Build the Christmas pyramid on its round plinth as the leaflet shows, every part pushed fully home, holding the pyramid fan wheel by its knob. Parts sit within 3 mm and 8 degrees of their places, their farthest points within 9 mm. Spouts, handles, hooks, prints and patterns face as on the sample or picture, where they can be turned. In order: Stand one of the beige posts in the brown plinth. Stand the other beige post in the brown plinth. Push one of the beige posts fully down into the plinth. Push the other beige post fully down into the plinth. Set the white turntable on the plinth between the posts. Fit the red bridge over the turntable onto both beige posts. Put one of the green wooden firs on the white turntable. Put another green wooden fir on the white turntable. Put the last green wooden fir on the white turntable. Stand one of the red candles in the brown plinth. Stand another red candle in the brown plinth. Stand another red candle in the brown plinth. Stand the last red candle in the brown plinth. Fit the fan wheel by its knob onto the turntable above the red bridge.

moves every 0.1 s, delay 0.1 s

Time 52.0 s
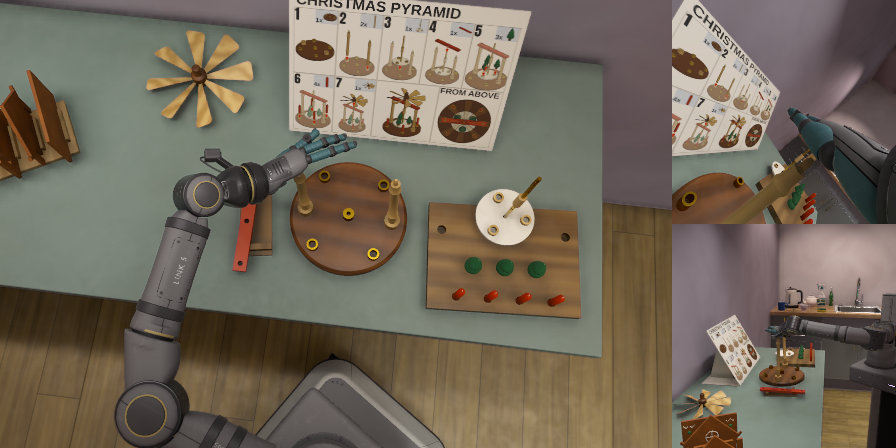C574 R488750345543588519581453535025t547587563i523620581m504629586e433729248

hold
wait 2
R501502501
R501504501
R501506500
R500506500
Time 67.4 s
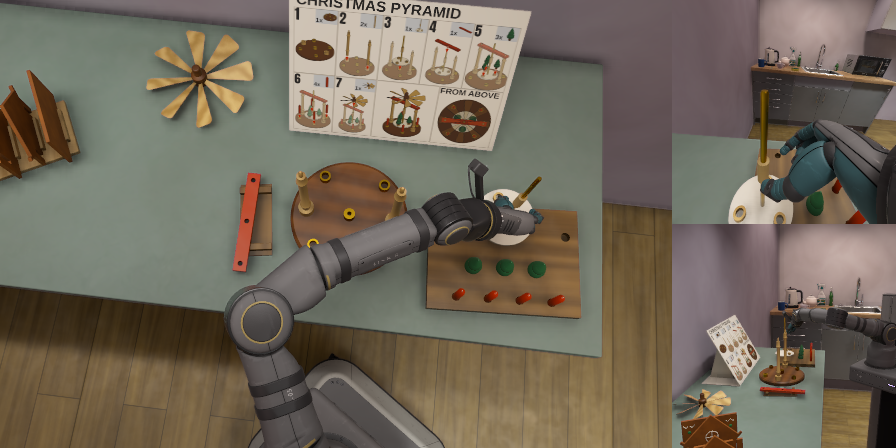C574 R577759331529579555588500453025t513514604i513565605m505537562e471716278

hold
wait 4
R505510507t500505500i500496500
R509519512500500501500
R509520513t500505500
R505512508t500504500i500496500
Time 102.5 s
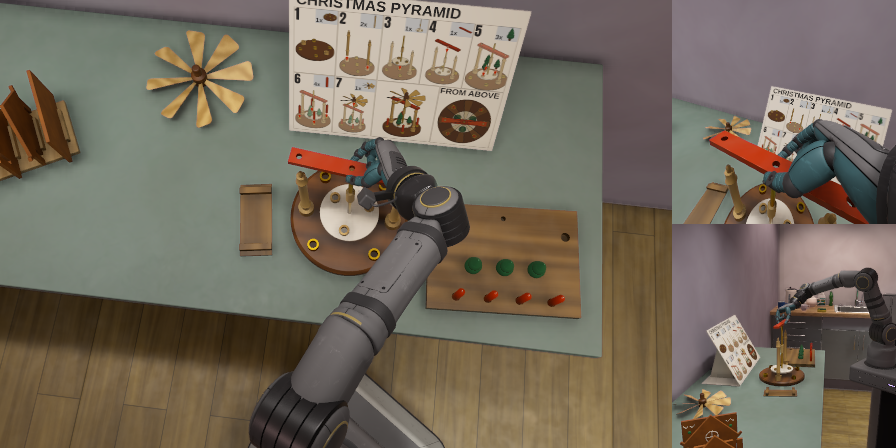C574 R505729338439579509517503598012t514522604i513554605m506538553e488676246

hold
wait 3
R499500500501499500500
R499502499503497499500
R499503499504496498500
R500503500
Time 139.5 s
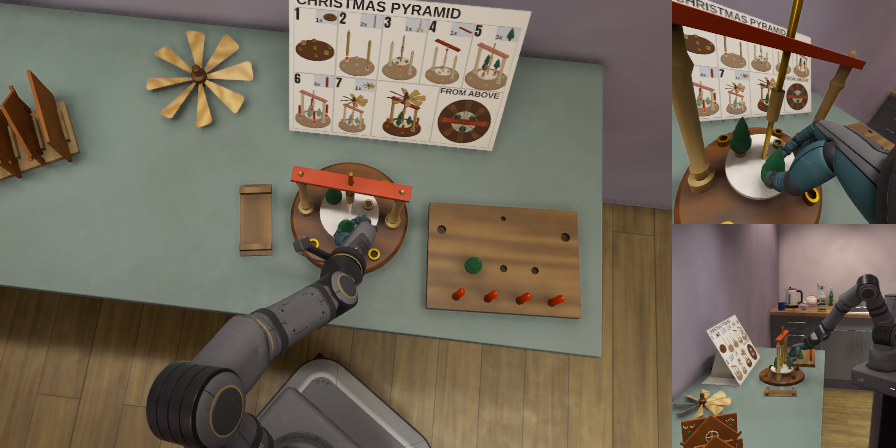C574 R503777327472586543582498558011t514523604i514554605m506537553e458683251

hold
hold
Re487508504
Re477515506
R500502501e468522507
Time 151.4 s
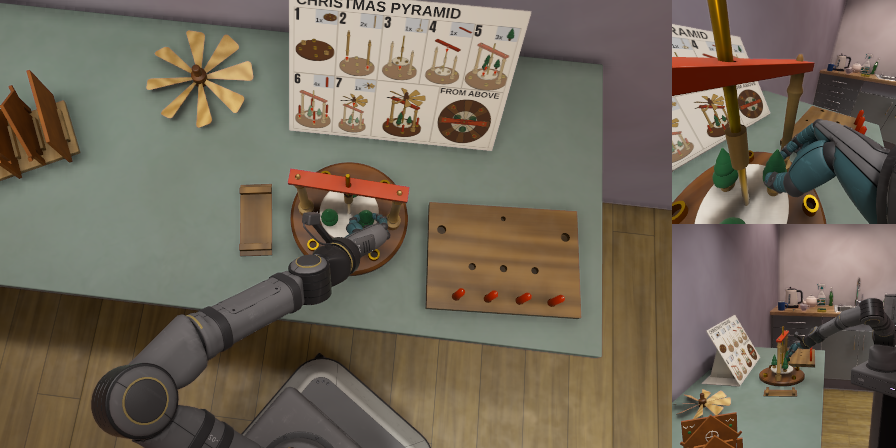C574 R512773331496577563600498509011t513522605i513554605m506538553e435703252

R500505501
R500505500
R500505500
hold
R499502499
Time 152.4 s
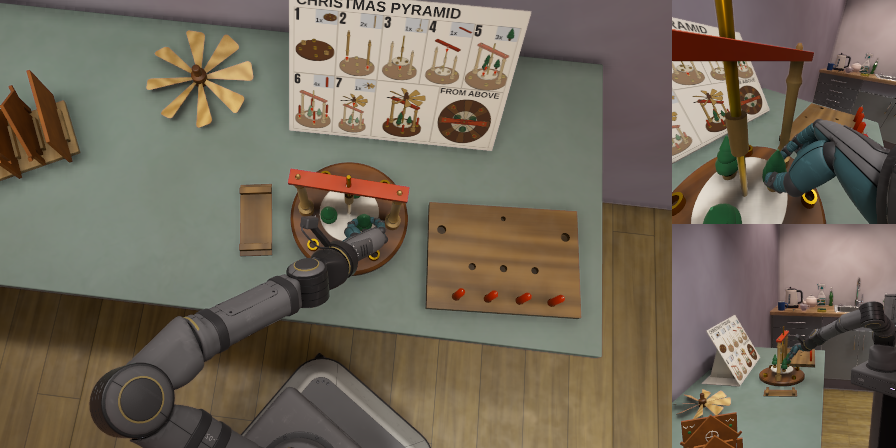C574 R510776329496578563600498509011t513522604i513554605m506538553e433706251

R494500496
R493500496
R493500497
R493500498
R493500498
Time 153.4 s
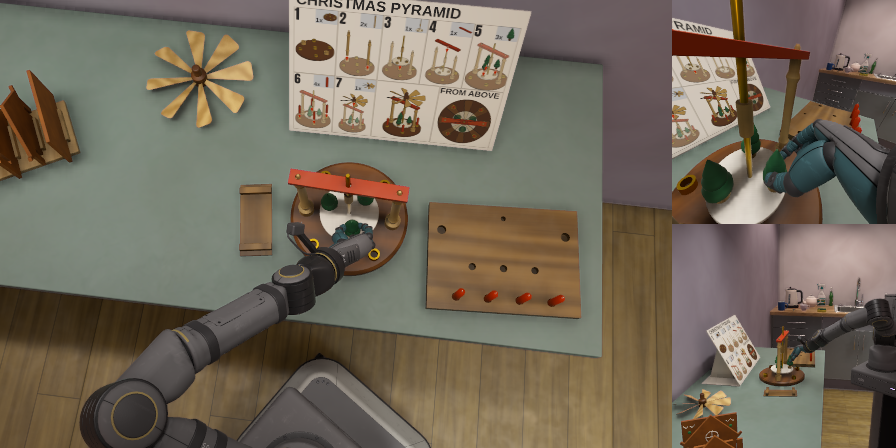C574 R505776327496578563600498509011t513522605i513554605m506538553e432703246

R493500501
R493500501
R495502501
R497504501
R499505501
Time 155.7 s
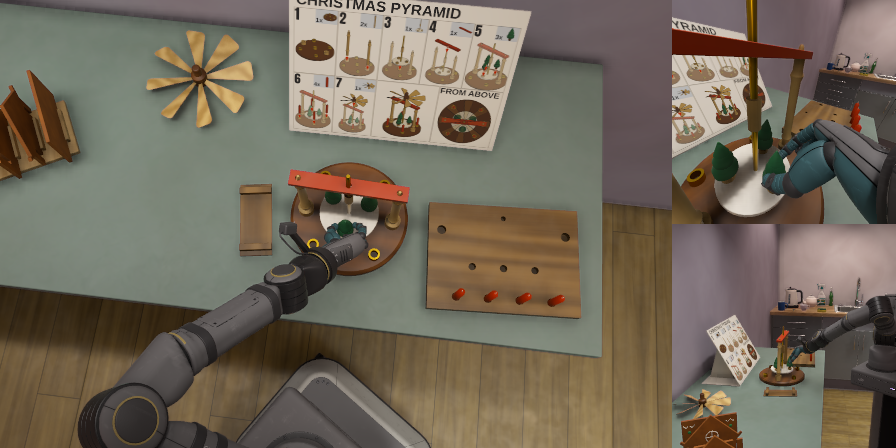C574 R502775327496578563600498509019t515517605i513559606m506538553e433700245

R501494503t499483500i500517500m500499506
R501493503t499483500i500517500m500500505
R501493504t499489499
R502494505
R503495507
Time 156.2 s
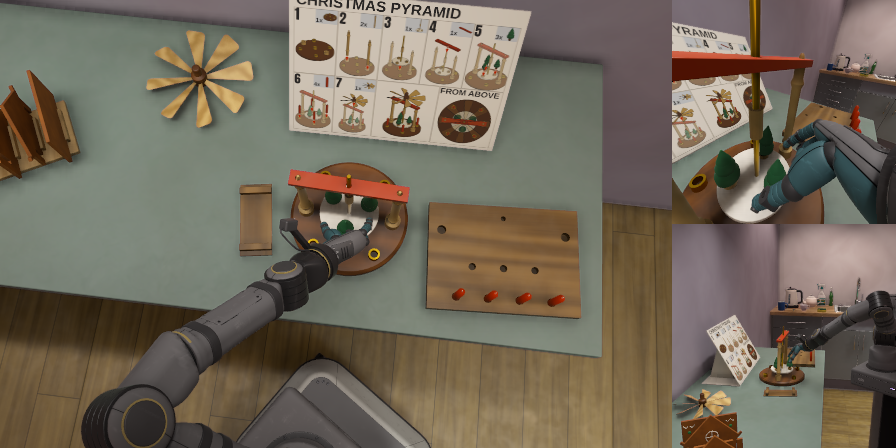C574 R503773328496578563600498509051t513496605i513583606m506536561e437695245

R503496508
R504496509
R504497509
R504499509
R504500508
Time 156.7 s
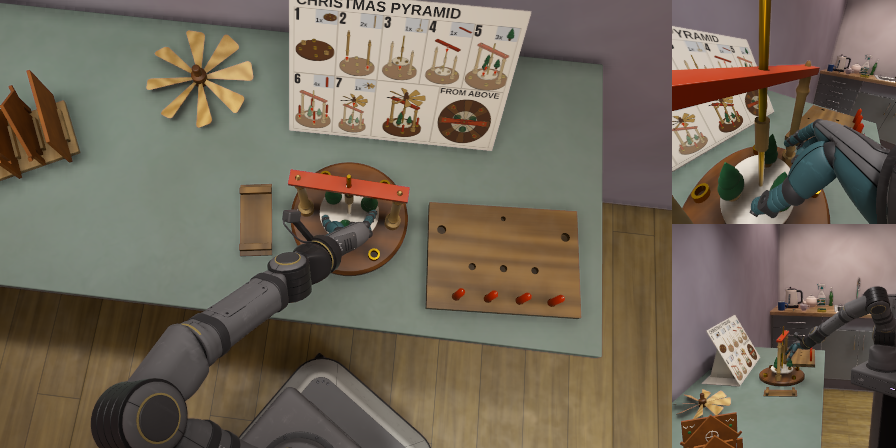C574 R505771332496578563600498509052t513495604i513583606m506536562e441693247

R503500508
R502500506
R501500504
hold
hold
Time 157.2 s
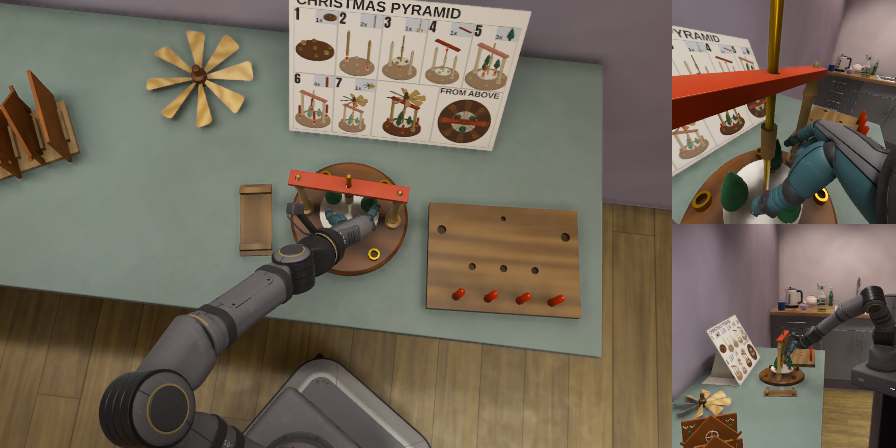C574 R506771334496578563600498509052t513495604i513583606m506536562e442693249

hold
R500500503
R500500506
R499500507
R498499505
R497499503
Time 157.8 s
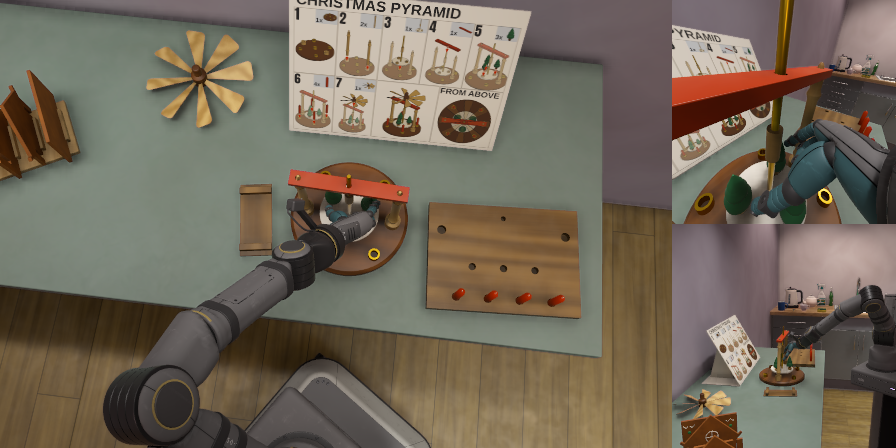C574 R505771336496578563600498509052t513495604i513583606m506536562e444692250

R497499502
hold
hold
hold
R500500501
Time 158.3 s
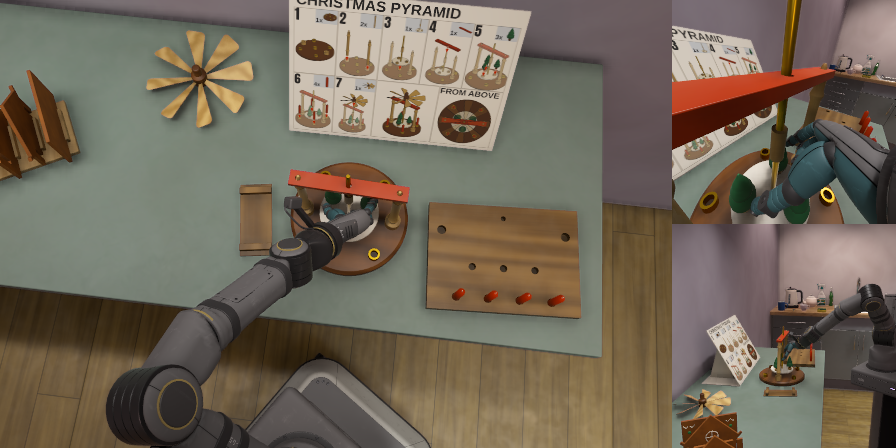C574 R505771337496578563600498509052t513495604i513583606m506536562e445691250

R499500501
hold
hold
R500500497
R501500493
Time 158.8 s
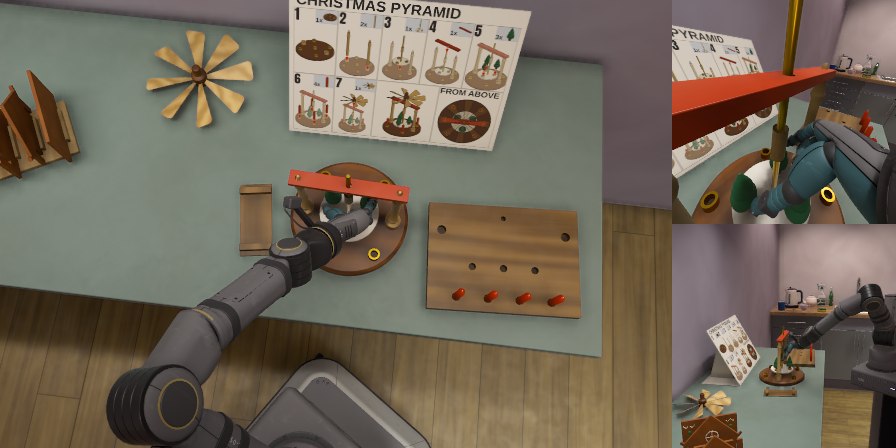C574 R504771337496578563600498509052t513495604i513583606m506536562e445691250

R501499488
R499498484
R497496480
R495495479
R496496484
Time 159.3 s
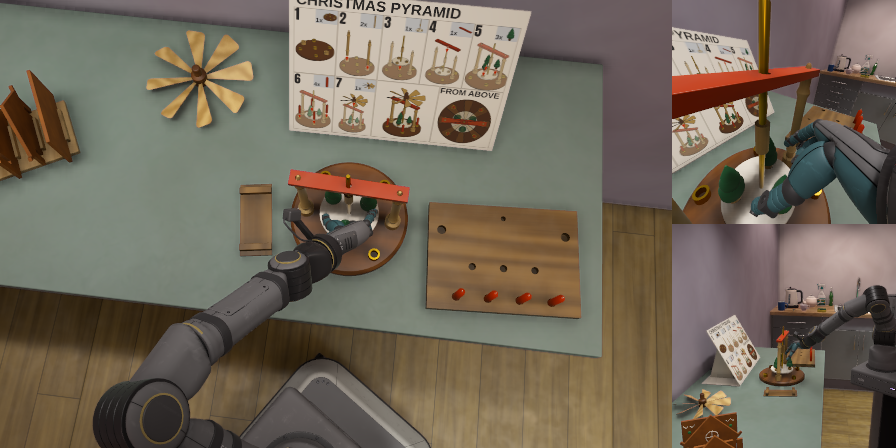C574 R504770329496578563600498509052t513495604i513583606m506536562e440692245

hold
hold
hold
R501497492t500505501
R505494483501500500500t500511501i500494500
R517493477502500501500t500514500i500490499
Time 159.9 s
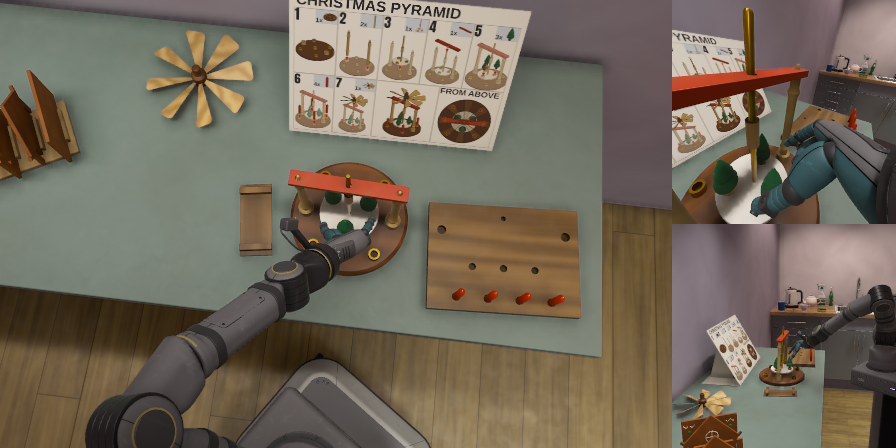C574 R503769326496578563600498509050t513497604i513583606m506536562e438692241

R530493478503501501500t500511500i500491499e472535504
R545494482504501500500t500510499i500492499e479545525
R556496485505501500500t500504500
R563498485505500500500t500504500i500494500
R565500484505500501500i500495500
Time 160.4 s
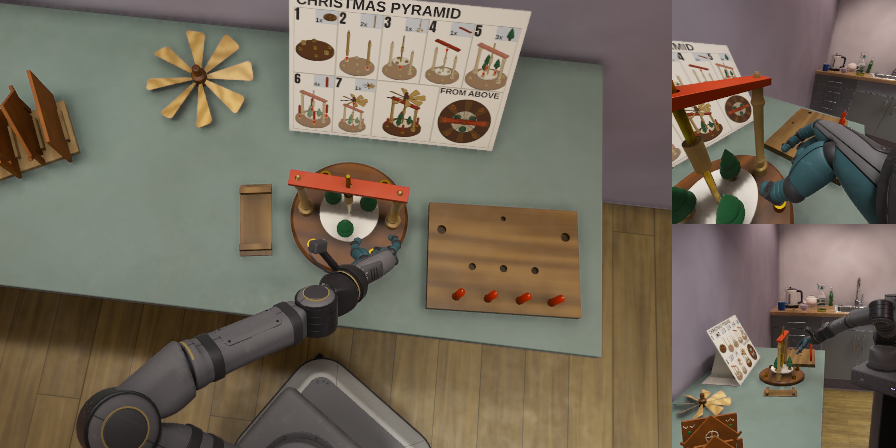C574 R523767317496574567600499508028t513512604i513569605m506536562e431709251

R564501481505500501500t500499500i500499500
R564501479505500501500t500504500i500495500
R563501477505500500500t500501500i500498500
R563502476505501500500t500504500i500495500
R563503475505501500500t500500499i499500500
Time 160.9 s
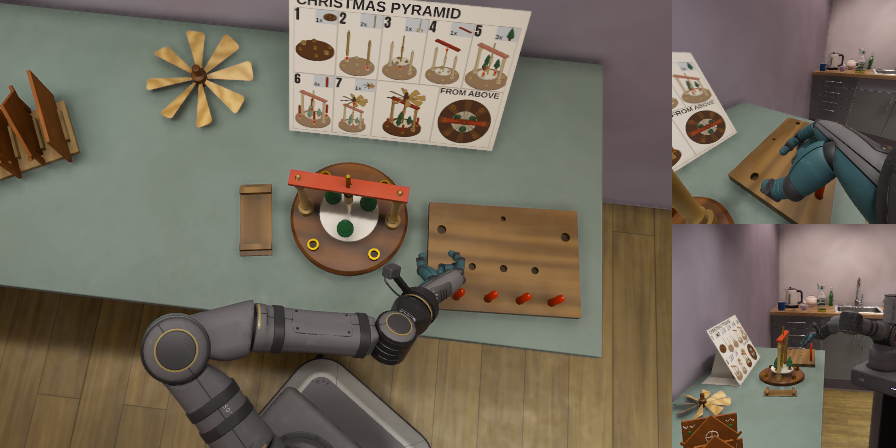C574 R550767308495569573600499508023t513515605i513564605m506536562e451717275

R563503474504501501500t500499500
R562504473504501501500t500499500i500501500
R561505472503501501500e574510513
R559507471503501500500e572513506
R558509470503500500500e569513500
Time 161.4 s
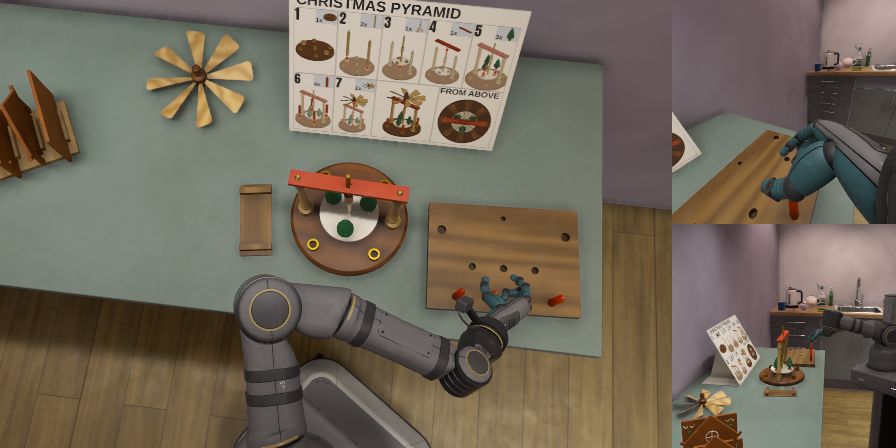C574 R574769298494565576600500507023t513514604i513564605m506536562e483720284

R552512470503500500500e564513494
R546514472e557515490
R537517477502501500500e544516490
R530518485
R520518496
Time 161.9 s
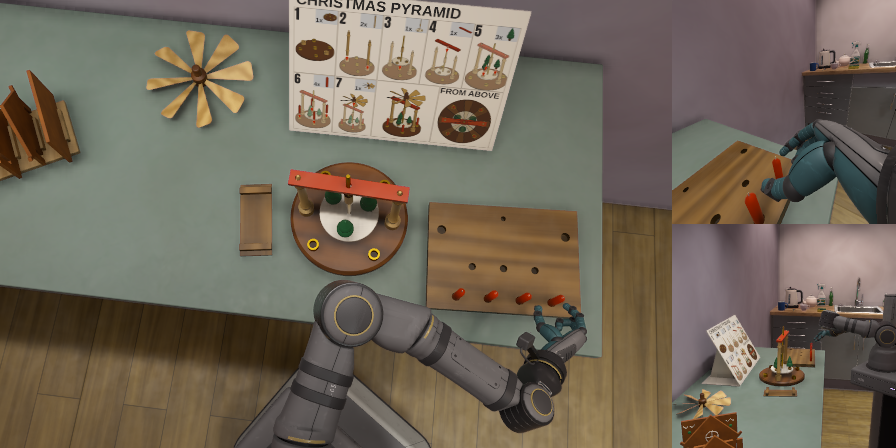C574 R596776287494562579600500507023t513514604i513564605m506536562e506727280

R511516504
R504510506
hold
hold
hold
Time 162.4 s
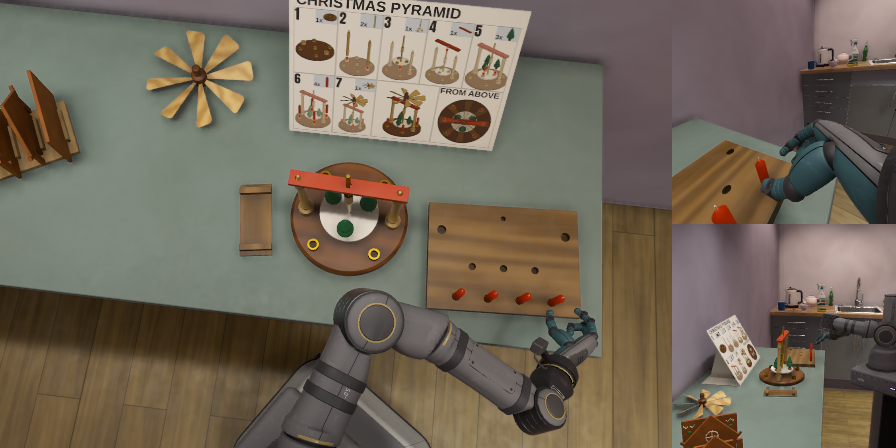C574 R600780288495562579600500507023t513514604i513564605m506536562e509729279

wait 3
R499504508t500505500i500495500
R499509515
R499512518t500505500
R498510515t500504500i500496500
R498506510t500502500i500498500
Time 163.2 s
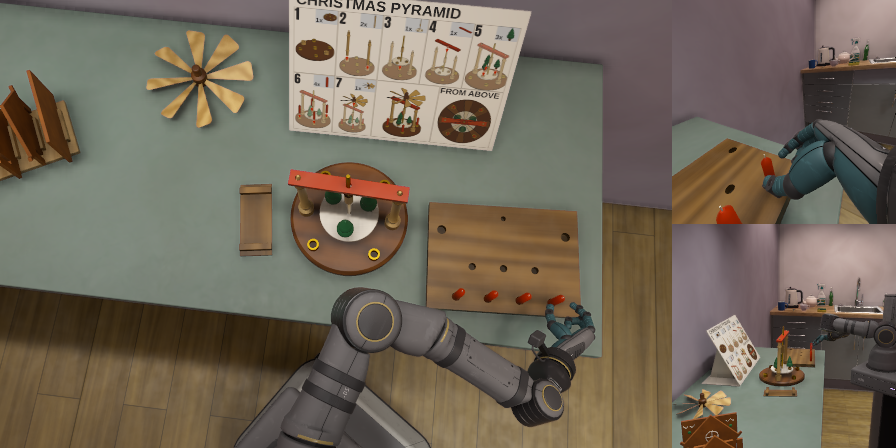C574 R600783292495562579600500507015t513520604i513559605m506536562e508730280

R498503506t501507499i501492499m500500499
Rt500501500i500499500m499500501
Rt500506499i500494499m499500500
Rt499499500i499503500m500500501
hold
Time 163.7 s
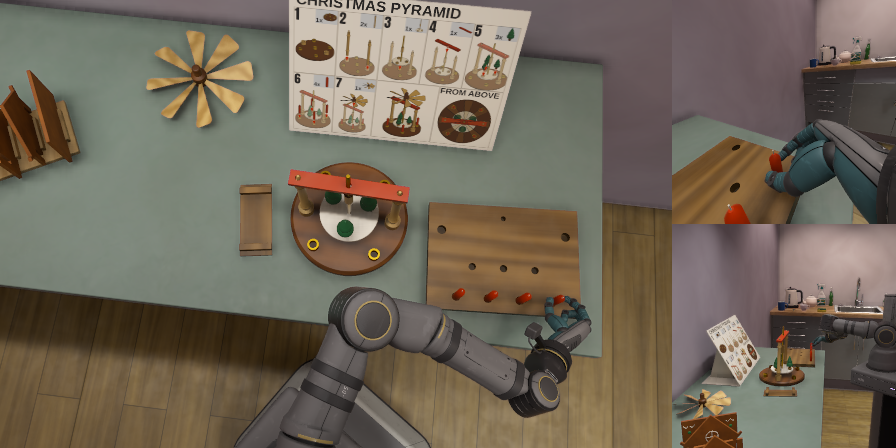C574 R599784294495562579600500507008t513525604i513553605m505536562e507731280

hold
Rt500503501i500497501
Ri500497501
Rt500504500i500496500
Rt500506500i501493500
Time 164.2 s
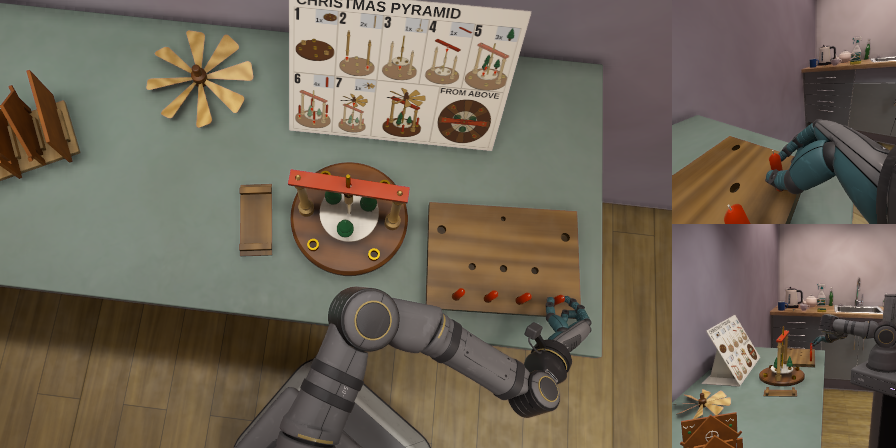C574 R599784294495562579600500507006t513526605i513553606m506536562e507731280

hold
Rt500503500
Rt500504498i500495498
Rt501508497i501492497m500500498
Rt501512496i502489496m500500497
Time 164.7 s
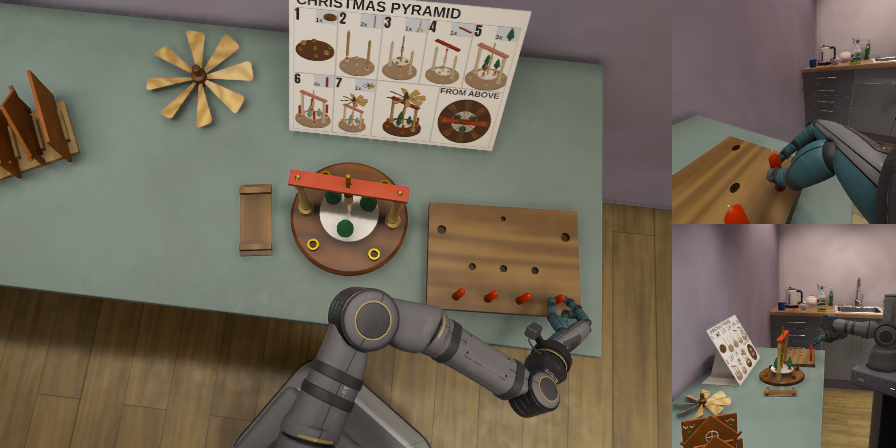C574 R599784294495562579600500507003t513528605i513550606m506536561e507731280

Ri502490496
Rt501512496i502489496m500500497
Rm500500497
hold
hold
R499494501m500500497
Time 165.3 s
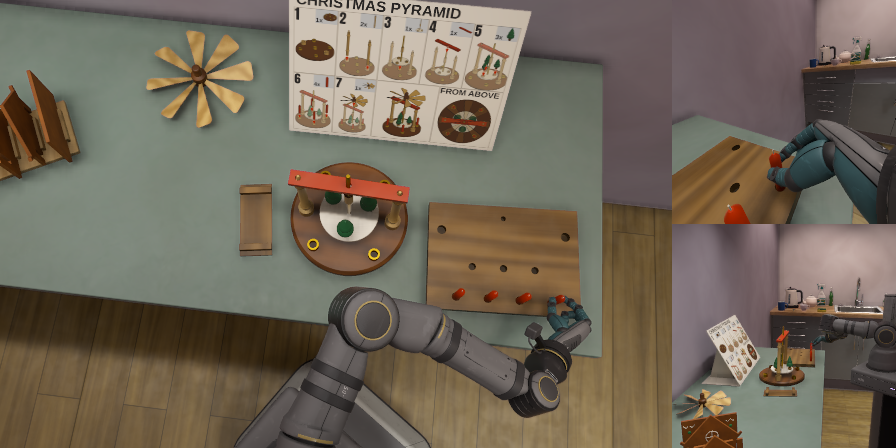C574 R599784294495562579600500507002t513528604i514550605m506537557e507731280

R499487501
R496478504500498500500
R490473508500496500500m500500498e491488502
R479475519500490500500e486490504
R469480529500485500500e483492505
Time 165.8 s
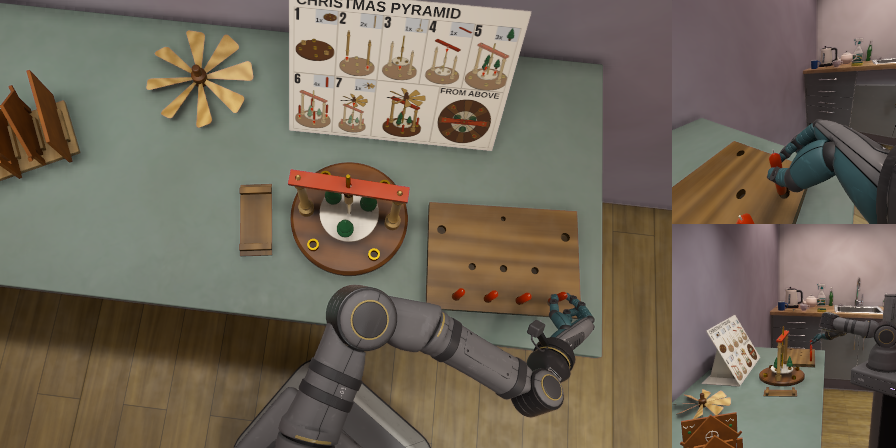C574 R598777295492562578600500509002t513528604i514550605m506537554e504727281

R461488536500480500500m500501499e482494505
R458493539500478500500e484495504
R456495539500477500500e484498504
R457496537500477500500e487498503
R458496535500476500500e488501503
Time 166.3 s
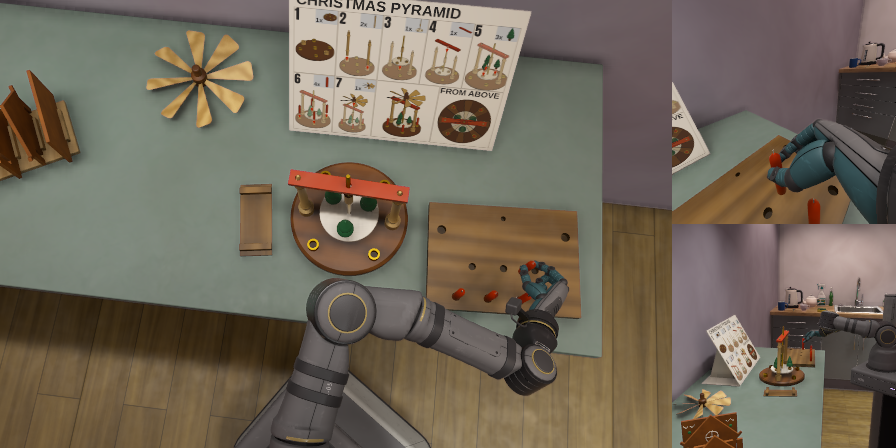C574 R578773312467562572591500541003t513528604i514550605m506538553e497725283

R459497533501476500500
R460497532500477500500
R463497529500479500500
R467497526500481500500
R473497521500484500500e497502501
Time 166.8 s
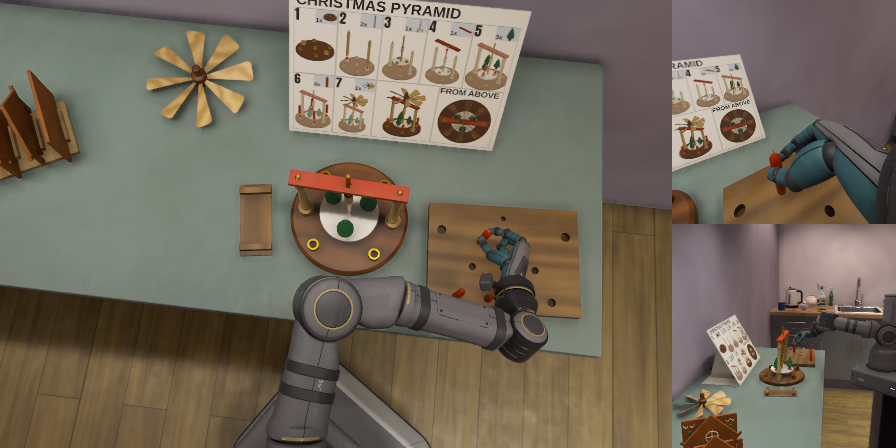C574 R563772324448562559575500567003t513528604i514550605m506538553e493724284

R483498513500489500500e498504501
hold
hold
hold
B499499500
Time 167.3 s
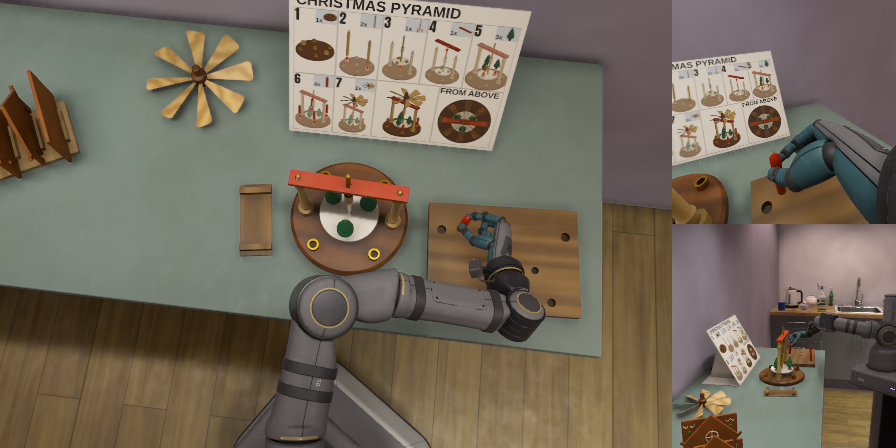C574 R557771328441562552566500575003t513528604i514550605m506538553e493725284

B493495500
B483489500
B477485500
B480487500
Rt502511496
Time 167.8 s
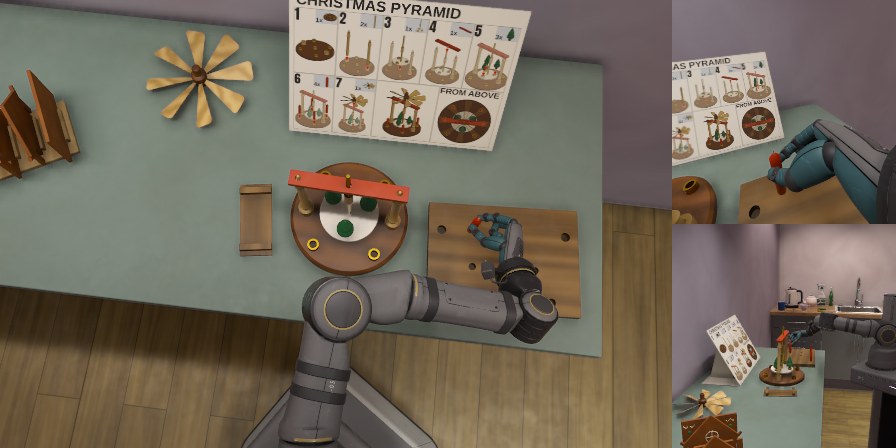C574 R566771327441562552566500575003t513528604i514550605m506538553e502725283

R496499501
hold
hold
hold
hold
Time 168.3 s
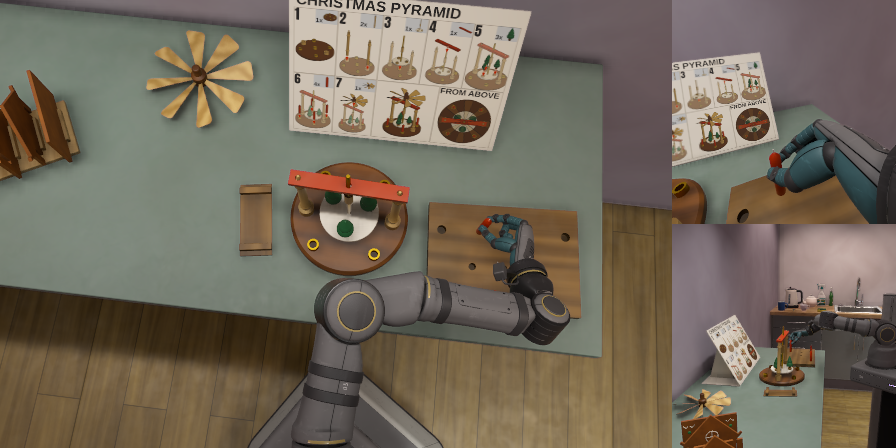C574 R566771327441562552566500575003t513528604i514550605m506538553e502725283

hold
R492499506500496500500
R484499512500491500500
R475498519500485500500e500494499
R469497523500482500500e500493499
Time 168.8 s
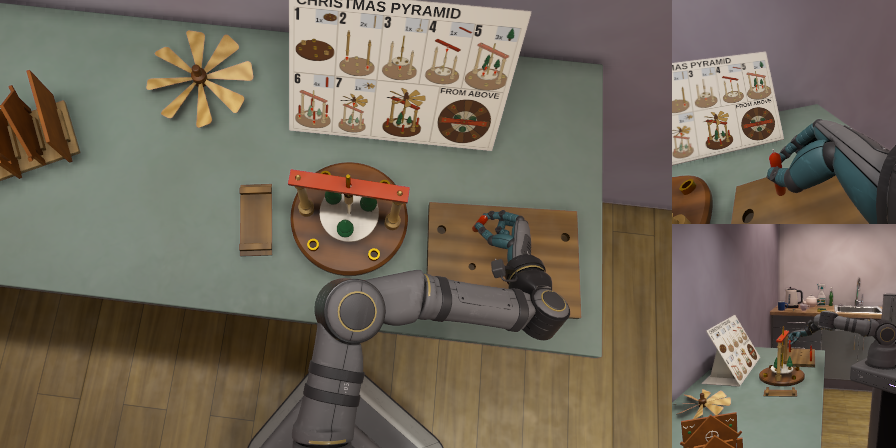C574 R562771330436562546559500581003t513528604i514550605m506538553e502725283

R465497526500480500500
R463497527500479500500
R462497528500478500500
R461497528500478500500
R460497527500478500500e500507501
